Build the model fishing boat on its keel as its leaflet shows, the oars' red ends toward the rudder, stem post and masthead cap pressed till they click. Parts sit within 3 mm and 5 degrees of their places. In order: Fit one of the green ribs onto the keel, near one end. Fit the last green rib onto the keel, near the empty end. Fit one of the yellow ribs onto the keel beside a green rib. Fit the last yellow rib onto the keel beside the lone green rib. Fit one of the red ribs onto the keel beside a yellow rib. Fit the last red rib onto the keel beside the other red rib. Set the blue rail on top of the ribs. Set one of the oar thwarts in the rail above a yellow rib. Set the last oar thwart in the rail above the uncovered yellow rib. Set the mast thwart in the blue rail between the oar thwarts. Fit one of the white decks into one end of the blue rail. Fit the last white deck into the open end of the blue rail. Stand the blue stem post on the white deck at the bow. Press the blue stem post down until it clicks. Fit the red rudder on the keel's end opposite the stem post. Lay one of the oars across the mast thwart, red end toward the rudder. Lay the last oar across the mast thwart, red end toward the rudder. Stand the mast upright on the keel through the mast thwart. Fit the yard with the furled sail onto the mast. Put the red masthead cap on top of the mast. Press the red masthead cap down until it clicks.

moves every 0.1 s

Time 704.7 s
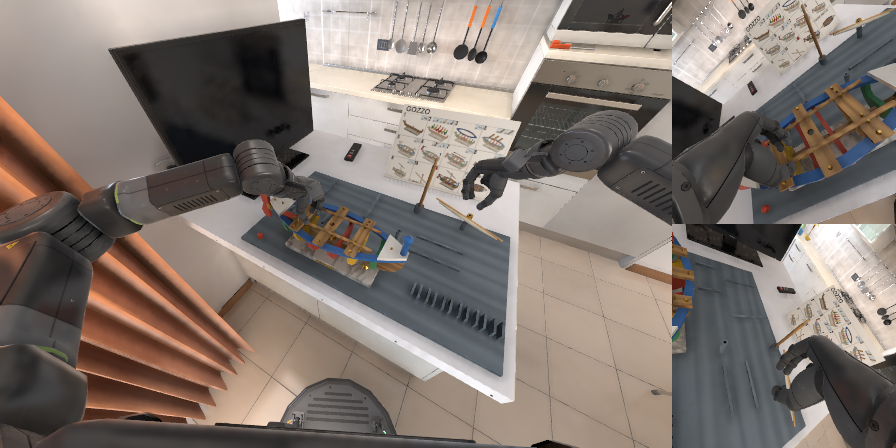C547 R583585359500600499475500597024t515528624i523566625m507566626r490540566l479539559e628549269 L482597357501600500450500413023t515473624i524434625m506434626r491459566l479461560e395558308 E503547

R489487569e465493558 L468487527500509500500e493495495
R489487570e458491557 L457487535500512500500e485493489
R490487566e454491553 L452484538500514499500e489492492
R490488559e451493546 L452483539501514499500e494494495
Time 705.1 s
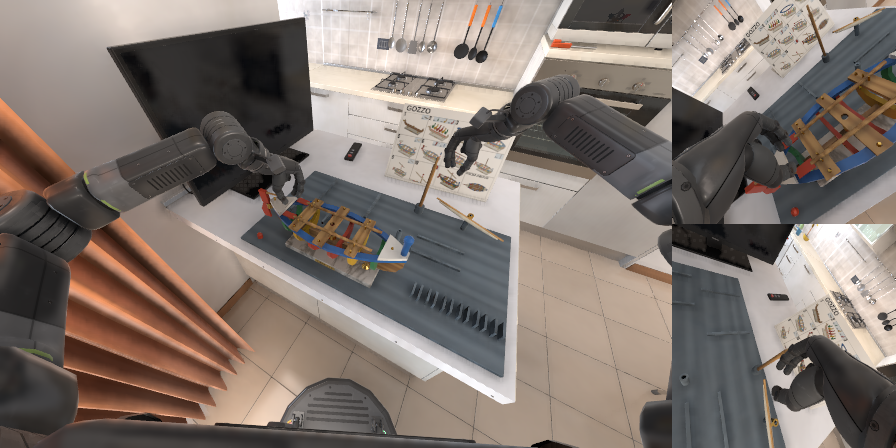C547 R580580386500600499474501597024t515528624i523566625m507566626r490540566l479539559e613546291 L467592370501600499437500422024t515473624i524434625m506434626r491459566l479461560e390555303 E503547

R492490551e450492541 L454485538501513500500e501496501
R495494540 L453484540501514501500
R497498529 L452483541501515501500
R499506515 L456485538501514500500
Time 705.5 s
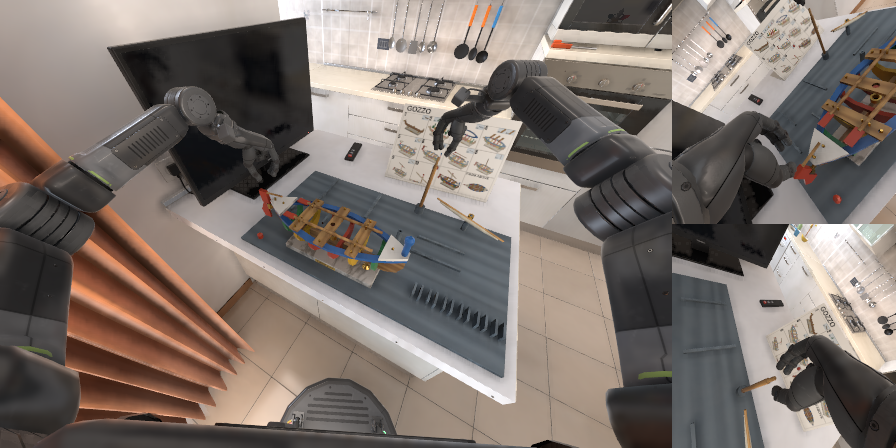C547 R578578404500600499474501597024t515528624i523566625m507566626r490540566l479539559e595543305 L448586387501600499423500436024t515473624i524434625m506434626r491459566l479461560e394553306 E503547

R500511505 L462488532501511500500
R502509499 L475496521501508501500
L485500511501505501500
L493502504
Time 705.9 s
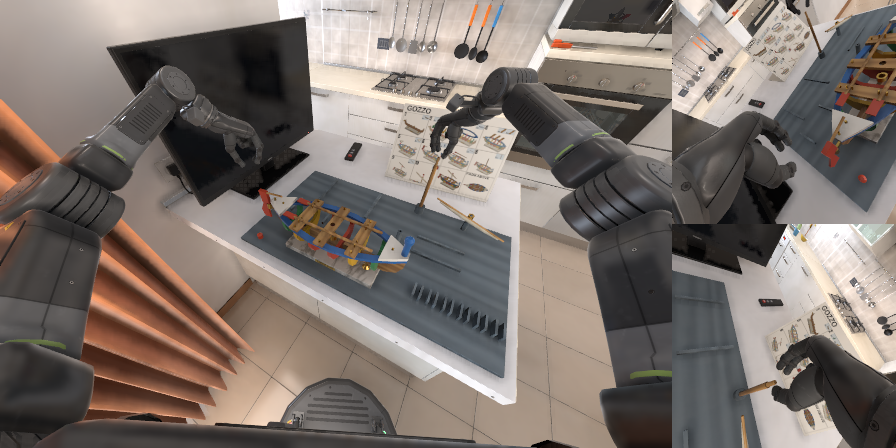C547 R577581405500600500475500597024t515528624i523566625m507566626r490540566l479539559e593545306 L436584397501600499416501446024t515473624i524434625m506434626r491459566l479461560e403550312 E503547

hold
hold
hold
hold
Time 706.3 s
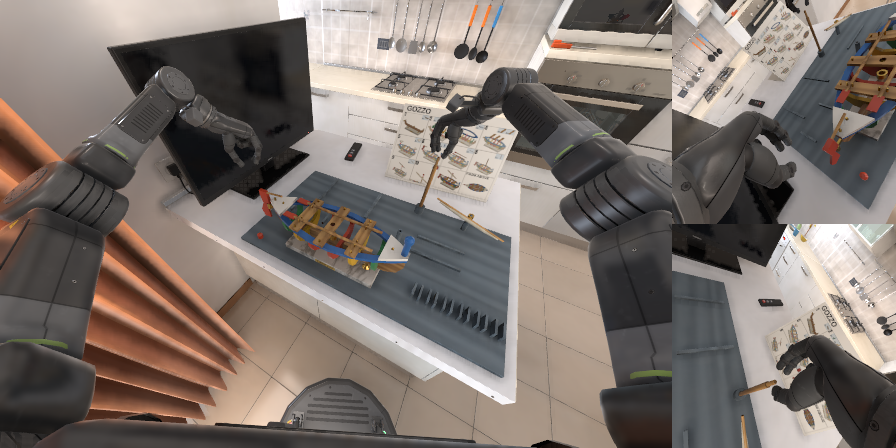C547 R578581406500600500475500597024t515528624i523566625m507566626r490540566l479539559e594545306 L436584398501600500416500446024t515473624i524434625m506434626r491459566l479461560e404550312 E503547

hold
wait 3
R501499497
hold
R501499498
